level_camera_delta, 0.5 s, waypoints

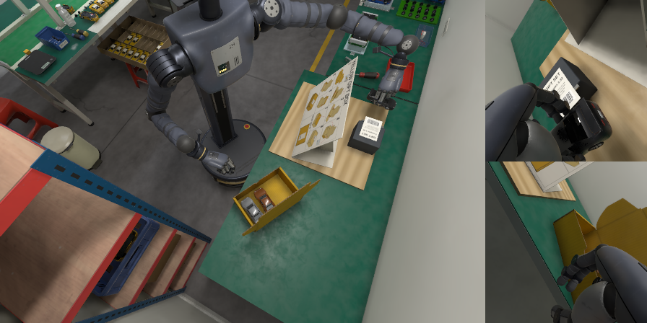R -132 951 383, 19 93 -31, 97 -22 -6, 25, tips 15 27 124, 23 67 125, 6 67 125, -10 40 66, -21 40 59. L 576 870 691, 19 98 -7, 55 -5 84, 46, tips 15 -14 124, 24 -75 125, 6 -75 125, -10 -41 58, -21 -40 53. Base. Camera 1815, -5 91 41, 100 6 0

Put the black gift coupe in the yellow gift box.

R500500500t500500500i500500500m499500500r500500500l500500500 L457393455497517508486t502471493i498517496m500514496r499498498l500499499 B500500500
